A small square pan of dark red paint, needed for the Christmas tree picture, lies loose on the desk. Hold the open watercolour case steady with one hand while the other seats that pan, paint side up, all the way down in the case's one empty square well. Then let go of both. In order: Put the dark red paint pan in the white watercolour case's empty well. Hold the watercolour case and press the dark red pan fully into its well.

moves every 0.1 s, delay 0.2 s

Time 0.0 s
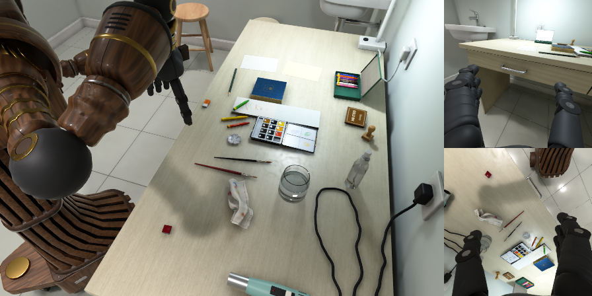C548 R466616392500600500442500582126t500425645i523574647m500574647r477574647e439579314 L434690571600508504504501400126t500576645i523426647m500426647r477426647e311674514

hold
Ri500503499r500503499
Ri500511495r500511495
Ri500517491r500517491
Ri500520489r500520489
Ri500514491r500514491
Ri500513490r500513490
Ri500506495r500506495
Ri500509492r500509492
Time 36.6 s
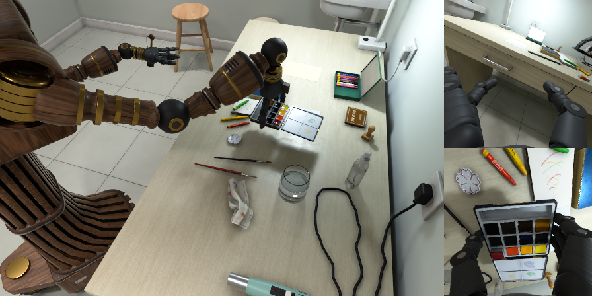C548 R538669447506600507551491585115t500432645i523565647m500565647r477565647e461640410 L443689562598515489494469405077t500553645i523399631m500458647r477399631e318685516

R495491525503516501500 L509481488488504503500t500490500m500505500
R496491526502516501500 L510482489488504503500t500490500m500504500
R495491527502516501500 L511482490489504503500t500490500
R494490526502516501500 L510482489489504503500t500488500
R493489525502516502500 L510482488488504502500t500494499i500500499m500512497r500500499
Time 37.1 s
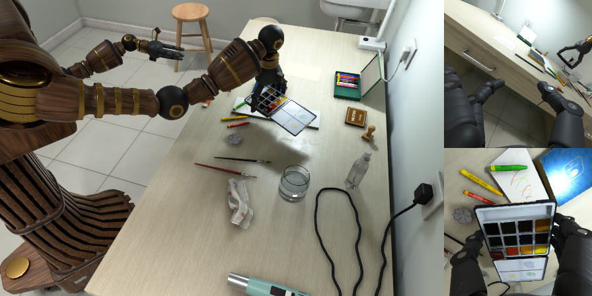C548 R536665458506599509574490567115t500432645i523565647m500565647r477565647e460636417 L448680555596516479489450414056t500543645i523399631m500469647r477399631e324684517

R493489524502516502500 L510482488488504503500t500498500i500499498m500501500r500499498
R492489524502517501500 L511482488488504503500t500496499m500505499
R492489524502517501500 L511482487488504503500t500497500i500496496m500495501r500496496
R492488523502517502500 L511482487488505503500i500496496r500496496
R491487523502516502500 L511482487489505503500
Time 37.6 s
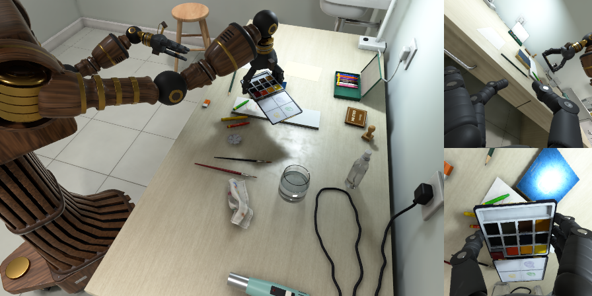C548 R532659474506599511592491537115t500432645i523565647m500565647r477565647e458629427 L455670548593515467487430430041t500533644i523402633m500475646r477402633e334682518

R490488524501516501500 L511483488489504503500
R489488525501516501500 L510482488488504503500
R488487524501517501500 L510482488488504503500i500496496r500496496
R486485523501517501500 L509482488489504502500
R487486523501516501500 L510481487488504502500
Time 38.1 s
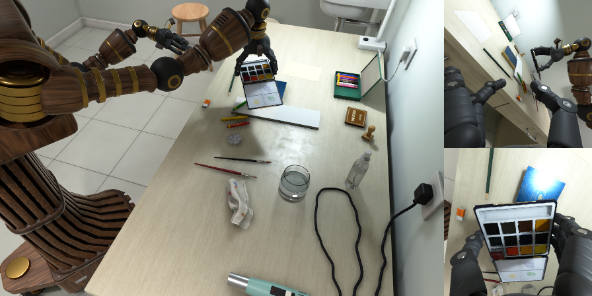C548 R526653488506599512600493507115t500432645i523565647m500565647r477565647e455622435 L461660542589512457486415449042t500531644i523402633m500471646r477402633e343679518

R489487522501516501500 L512483487488504503500
R488487522502517501500 L513483488489505503500i500496496r500494494
R487486522502517501500 L512483488488505503500
R485486522501517501500 L511482487488504503500
R484485522501517501500 L511482486488504503500r500496496
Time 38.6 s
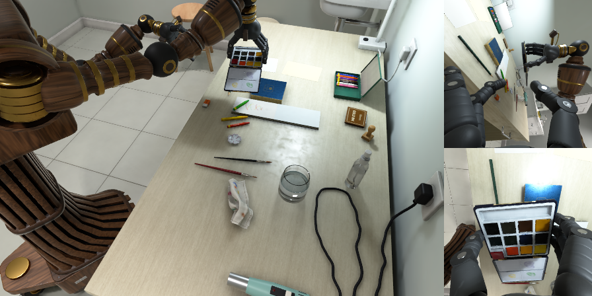C548 R520647499508599512597495478115t500432645i523565647m500565647r477565647e452616441 L466652535585506448487406468042t500531644i523402633m500471646r477402633e351676517

R484486521501515501500t500516503i500491502m500489502 L515484485490503503500i500496496
R485487519501514500500 L521489482493502502500
R487490515501512500500 L525494480496501501500
R490493511501509500500 L525496480
R494494506500506500500 L521498483r500496496
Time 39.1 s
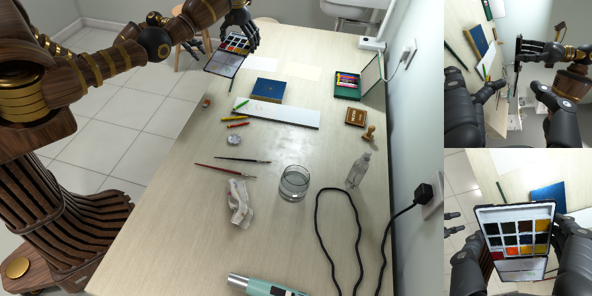C548 R511639512510599511585497447115t500432645i523565647m500565647r477565647e447608448 L476643526581499442491401488042t500531644i523403634m500471646r477401633e364671512

L516499487i500496496
L509499492
R499500501 L503500498
Lr500496496
Li500496497
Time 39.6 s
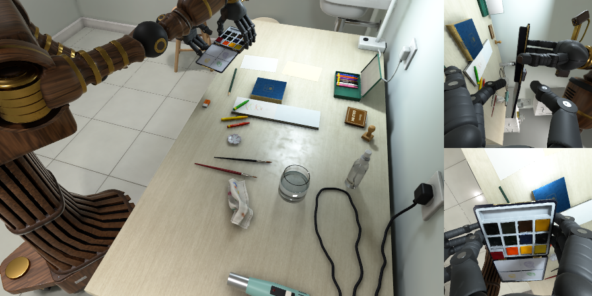C548 R509638514511599511581497441115t500432645i523565647m500565647r477565647e446605449 L485643519581499442491401489042t500531644i523403634m500471646r477402633e369669508

L499499500
hold
Li500496496r500496496
L499499499r500494494
R500499498 Li500496497
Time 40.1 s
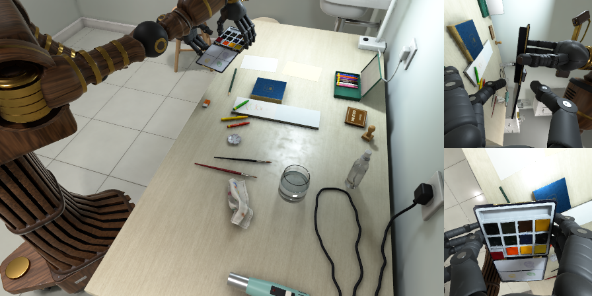C548 R509638514511599511581497441115t500432645i523565647m500565647r477565647e446606449 L485643519582499442491401489042t500531644i523401632m500471646r477402633e369669508

hold
R499498499 L500499499r500496496
hold
L499499499
L502499497501500499500
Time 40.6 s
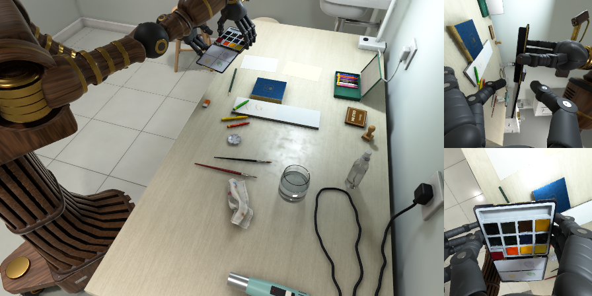C548 R510638514511599511581498441115t500432645i523565647m500565647r477565647e446606449 L486643519582499442491401489042t500531644i523397629m500471646r477401632e369669508

R500499499 L507500494502500499500
L513500491502500499500r500496496
L516500489502500499500
L514499490
L510500492
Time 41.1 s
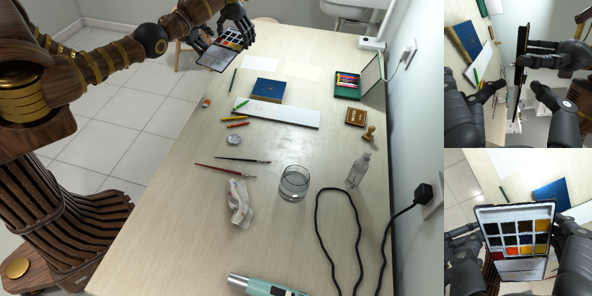C548 R509638514511599511581497441115t500432645i523565647m500565647r477565647e446607449 L488643517582499442490401487042t500531644i523397629m500471646r477402633e371668506

R499498500 L507499494r500496496
L505499495
L502499498
R499499500
Lr500496496
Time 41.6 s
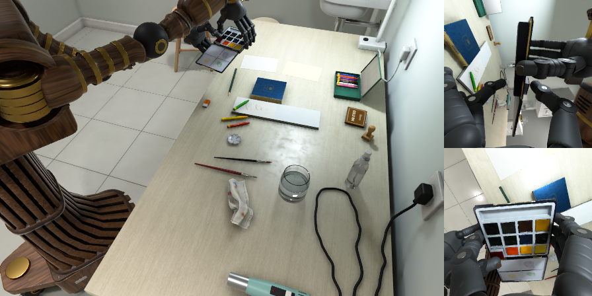C548 R509638514511599511581497441115t500432645i523565647m500565647r477565647e446606449 L494643513582499442489402486042t500531644i523397629m500471646r477402633e376665504

hold
R499498499 L499499499
hold
L499500502r500496496
L499500504
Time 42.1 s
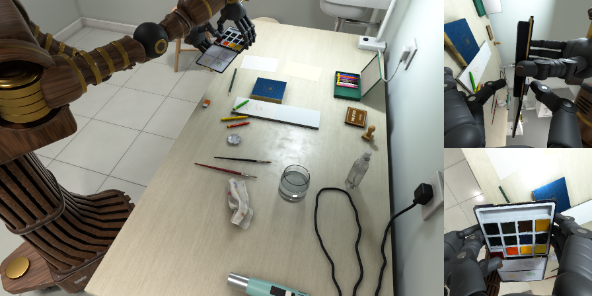C548 R509638513511599511581497441115t500432645i523565647m500565647r477565647e446606449 L494643512581499442489402486042t500531644i523397629m500471646r477402633e376665504

hold
hold
hold
Lr500496496
Lt500496500m500504500r500495495
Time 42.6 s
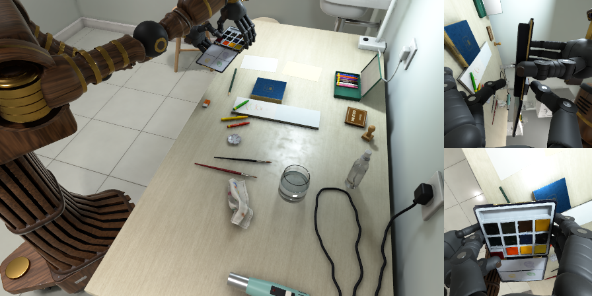C548 R509638514511599511581497441115t500432645i523565647m500565647r477565647e446605449 L494643514582499442489402486042t500531644i523397629m500471646r477403634e375665505

hold
L500499498m500505500
Lt500496500m500504500
L499499499t500496500m500504500
Lt500496500m500504500
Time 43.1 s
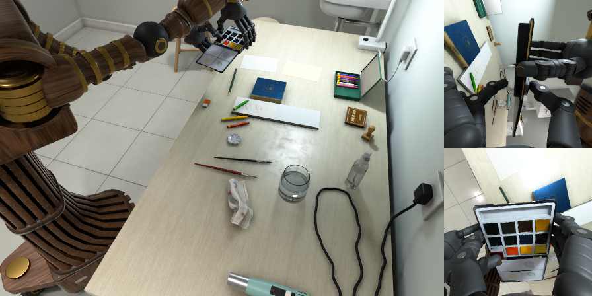C548 R510638514511599511581498441115t500432645i523565647m500565647r477565647e446606449 L494643514582499442489402486034t500527644i523397629m500476646r477402633e375665504

R499498500 L499499500t500496500m500504500
R501499499 L501500499t500501500m500504500
Lm500504500
Lm500504500
Lm500504500
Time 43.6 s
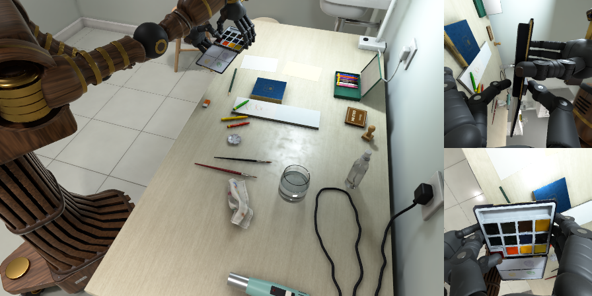C548 R510638514511599511581497441115t500432645i523565647m500565647r477565647e446607449 L494643513582499442489402486026t500526645i523397629m500482646r477402633e375665504

R499498500 L499499500m500504500
Lm500504500
R499499501 L499500501m500504500
Lm500505500
Lt500497499i500501501m500505498
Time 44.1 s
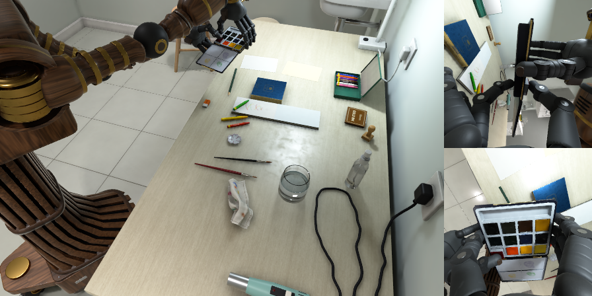C548 R510638514511599511581497441115t500432645i523565647m500565647r477565647e446606449 L494643514582499442489402486023t500527645i523397629m500486647r477402633e375665504

Lt500487496i500505504m500517492r500498498
R499499499 L499499499t500477491i500506505m500530482r500501500
Lt500471488i500506505m500537475r500503503
R500500501 L499499501i500506505r500504503
Lt500476489i500506505m500534477r500504502
